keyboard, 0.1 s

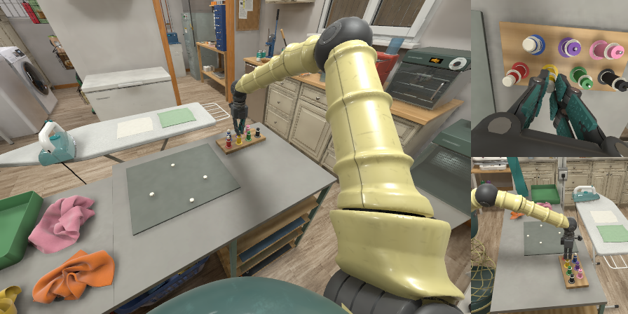R 20 510 836, 0 100 0, 95 0 32, 13. Base. Camera 626, 0 65 76, 100 0 0

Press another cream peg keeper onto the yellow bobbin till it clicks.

> f3 x13
